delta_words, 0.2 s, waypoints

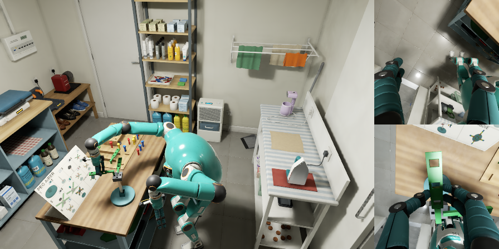R -568 1116 1057, 1 100 1, -12 0 99, 20, tips 0 -19 145, 12 18 146, -12 18 146. L -164 1071 722, 0 100 0, -35 0 94, 126, tips 0 75 145, 12 -74 147, -12 -74 147. Base. Camera 2201, -1 58 81, 100 2 0

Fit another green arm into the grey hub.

R down 2 away 2 tipnear 1 close 15t500514494i500489496m500489496
